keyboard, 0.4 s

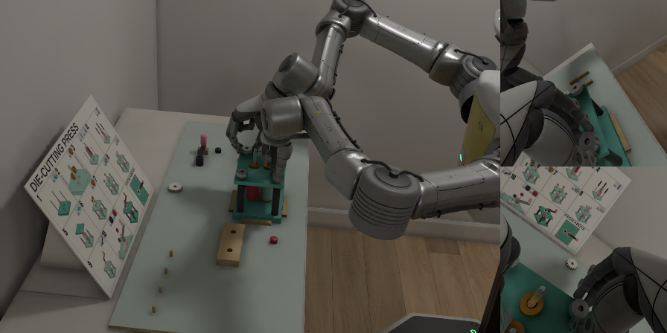R 37 816 1460, 1 100 -1, -100 1 9, 22, tips 16 32 134, 26 70 136, 7 70 135, -11 44 65. L 109 816 1334, -1 100 -1, 3 -1 -100, 21, tips 16 -32 134, 26 -71 136, 6 -68 136, -11 -43 67. Base. Camera 958, 3 51 86, 100 -5 0

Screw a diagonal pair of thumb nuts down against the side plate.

R> d1 q27 z4 thumb -1 -2 -1 index 0 2 0 middle 0 3 0 L> d1 r1 s1 q27 z4 thumb 0 2 0 index 0 -4 0 middle 0 -4 0
